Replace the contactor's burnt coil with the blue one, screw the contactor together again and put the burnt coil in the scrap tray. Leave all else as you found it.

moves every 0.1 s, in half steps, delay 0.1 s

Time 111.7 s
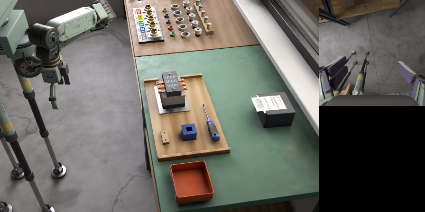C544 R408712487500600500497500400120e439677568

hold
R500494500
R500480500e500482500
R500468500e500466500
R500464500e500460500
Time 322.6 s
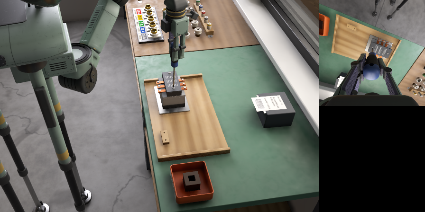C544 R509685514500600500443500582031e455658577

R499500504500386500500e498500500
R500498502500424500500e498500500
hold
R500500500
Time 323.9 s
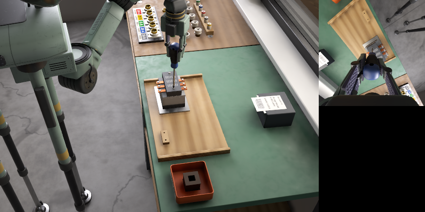C544 R509687514501600501413500550031e461665579

R500508498500626502500e512514502
R498508498500624500500e502506502
R498508498500628500500e500504502
R498508500500624500500e500504502
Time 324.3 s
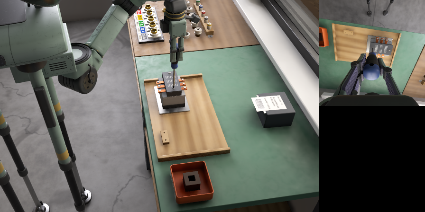C544 R509687513501600500484500599031e465669579

R498508500500624500500e500504502
R498508500500626500500e499504504
R498508502500626500500e498504504
R498508502500624500500e498504504
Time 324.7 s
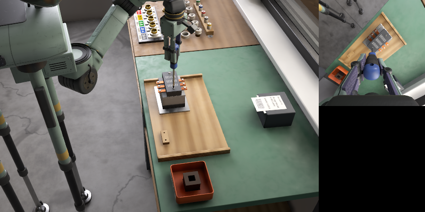C544 R508687513500600500567500574031e465669579

R498508502500626500500e498504504
R499508504500626500500e498502504
R499508504500624500500e495502505
R499508504500624500500e496502503
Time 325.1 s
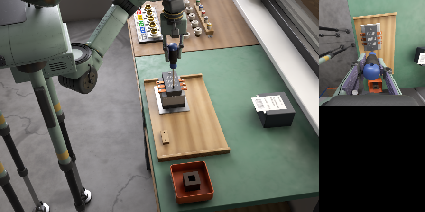C544 R508687513500600500600500493031e464669580

R499508504500628500500e496502503
R501508504500626500500e498502502
R504508502500628500500e498500502
R504508502502624500500e500500502
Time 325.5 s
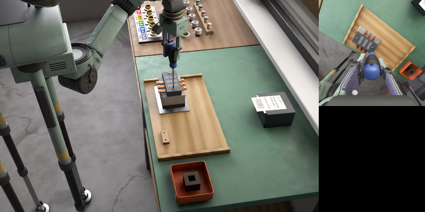C544 R508687514500600500557499418031e463669580

R504508502500618500500e500502502
R502508502500576500500e500502502
R502508500500528502500e500502502
hold
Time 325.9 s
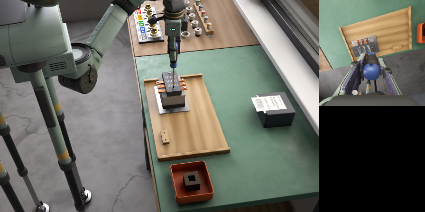C544 R508687515500600500485500401031e463669580

hold
R500502500500502500500
R500496500e494494499
R500492500e492490497
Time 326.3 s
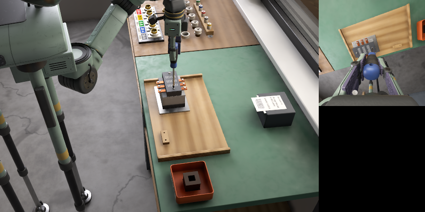C544 R508687515500600500483500401031e463669580

R498490500500494500500e490488497
R498494500500474500500e484480498
R500498500500448500500
R498500498500416500500
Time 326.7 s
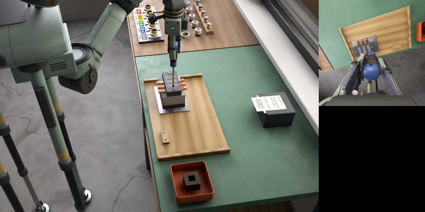C544 R508685515500600500490500401031e461666580

R498500498500390500500
R498498498500378500500e467468492
R499498496498378500500e490492497
R501500496498376500500e502502500
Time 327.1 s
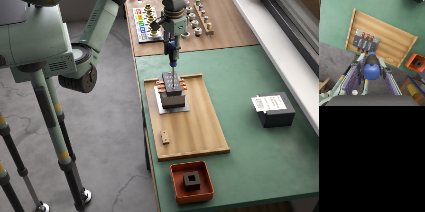C544 R508685514500600500566500425031e453658578

R501500496500376500500e504500499
R501500496500374500500e504502499
R502500496500376500500e504502499
R504500499500376500500e504500499
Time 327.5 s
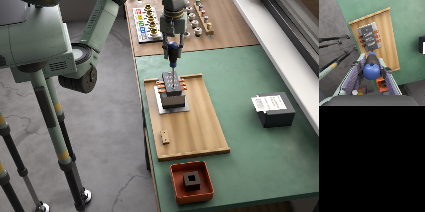C544 R508685513500600500600500494031e454658578

R504500499500378500500e504500499
R504500501500378500500e504500499
R504500501500376500500e502502500
R504500501500376500500e502500498
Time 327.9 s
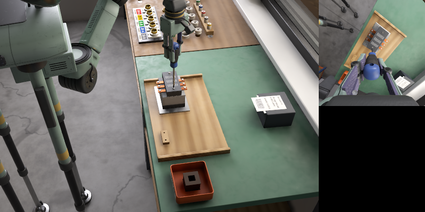C544 R509686513500600500567500574031e454658577

R504500501500374500500e502500498
R502498502500374500500e502500500
R501498504500376500500e500502502
R501500504500376500500e498500500
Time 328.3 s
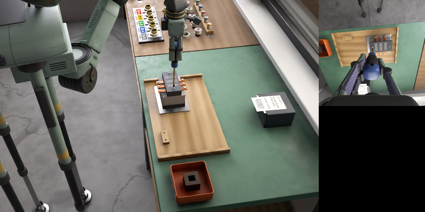C544 R509685513500600500484500599031e455658577

R501500504500374500500e498500500
R500500502500376500500e498500502
R498500504500384500500e498500502
R498500502500426500500e500500502
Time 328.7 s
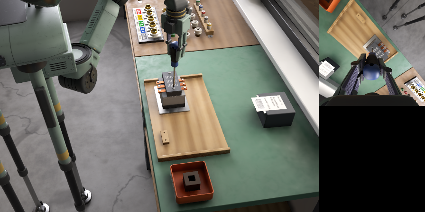C544 R510686514500600500408500539031e454658577

R500498500500470500500
hold
R500500500
hold
